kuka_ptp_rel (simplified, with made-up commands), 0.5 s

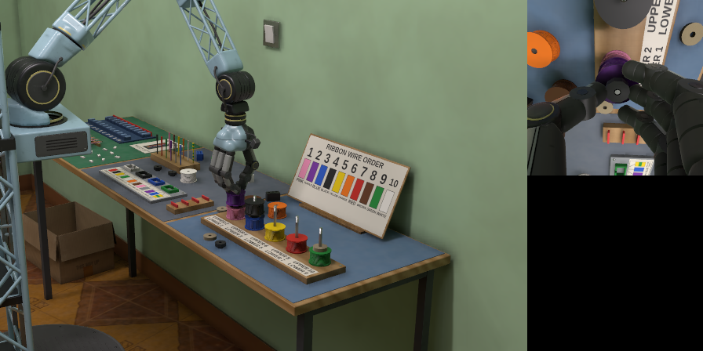R joints -6 42 -42 121 50 36 101, 544 -254 119, 0 0 -100, -99 -13 0, 23, tips 0 -22 175, 30 16 177, 0 25 179, -30 15 177. Torso joints 524. Base. Camera -383 -2140 821, 45 84 -31, 88 -47 1

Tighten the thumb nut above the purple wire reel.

PTP_REL {A1 -6.52, A2 5.23, A3 -9.36, A4 -0.07, A5 9.75, A6 6.18, A7 42.94}
GRIP(8.2)
SET_thumb({thumb_x 0.0, thumb_y 1.4, thumb_z -0.7})
SET_index({index_x 0.0, index_y -1.3, index_z 0.0})
SET_middle({middle_x 0.0, middle_y 0.4, middle_z -0.2})
SET_ring({ring_x 0.0, ring_y -1.0, ring_z -0.3})
